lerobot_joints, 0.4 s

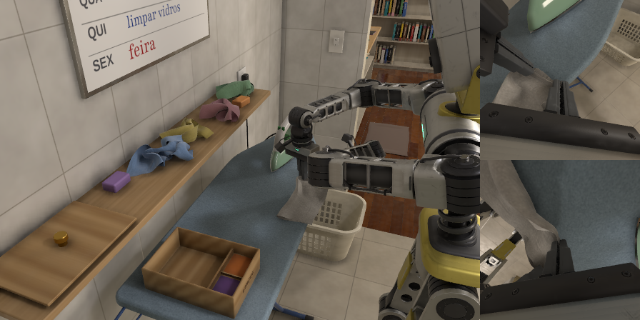R joints 70 45 -81 101 -100 91 -5, 421 -192 939, -10 0 -100, 86 -50 -8, 2. L joints 75 -17 -110 94 -151 79 -118, 343 -209 935, 62 -31 -72, -75 -52 -42, 3. Torso joints 485. Base. Camera 236 941 1653, 30 -81 -50, -94 -33 -2
{"right_j1.pos": 69.6, "right_j2.pos": 44.8, "right_j3.pos": -80.6, "right_j4.pos": 101.2, "right_j5.pos": -100.4, "right_j6.pos": 90.9, "right_j7.pos": -4.6, "right_grip.pos": 2, "left_j1.pos": 74.9, "left_j2.pos": -17.3, "left_j3.pos": -109.9, "left_j4.pos": 93.8, "left_j5.pos": -150.9, "left_j6.pos": 79.2, "left_j7.pos": -118.1, "left_grip.pos": 3, "t1.pos": 484.8, "forward.pos": 0.0, "left.pos": 0.0, "turn_left.pos": 0.0}

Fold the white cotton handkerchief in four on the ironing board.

{"right_j1.pos": 70.9, "right_j2.pos": 42.3, "right_j3.pos": -78.7, "right_j4.pos": 101.3, "right_j5.pos": -99.6, "right_j6.pos": 93.6, "right_j7.pos": 15.2, "right_grip.pos": 3, "left_j1.pos": 71.7, "left_j2.pos": -14.3, "left_j3.pos": -105.9, "left_j4.pos": 98.7, "left_j5.pos": -154.9, "left_j6.pos": 86.5, "left_j7.pos": -104.8, "left_grip.pos": 3, "t1.pos": 483.8, "forward.pos": 0.0, "left.pos": 0.0, "turn_left.pos": 0.0}
